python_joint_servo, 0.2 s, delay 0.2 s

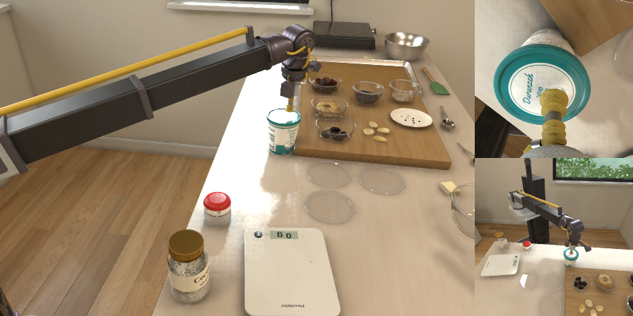R joints -82 99 251 282 1 -101 150, 190 983 132, -3 -3 -100, 93 37 -3, 40. Torso joints 568. Camera 906 303 629, -68 48 -56, 58 82 0
arm.servo_j([-1.425, 1.736, 0.251, 0.282, 0.023, -1.767, 2.615])
arm.gripper.move(0.040)
torso.move(0.568)

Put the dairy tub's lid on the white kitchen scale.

arm.servo_j([-1.439, 1.721, 0.241, 0.271, -0.001, -1.725, 2.626])
arm.gripper.move(0.000)
